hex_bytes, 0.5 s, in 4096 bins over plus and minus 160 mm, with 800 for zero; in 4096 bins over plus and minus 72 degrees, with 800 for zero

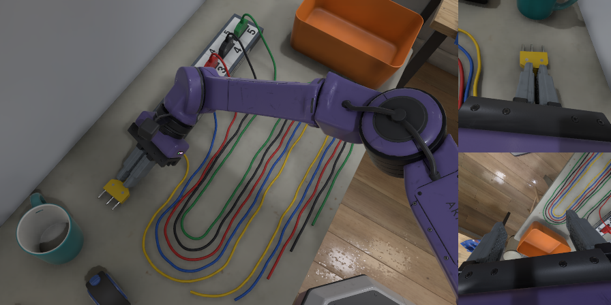R 422 341 334, 0 100 0, -97 0 -25, 94. L -115 682 272, -56 63 -54, -69 0 73, 9. Camera 701, 9 89 44, 99 -10 0

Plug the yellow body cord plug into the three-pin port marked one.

80080080080080080000080080080080080080082A
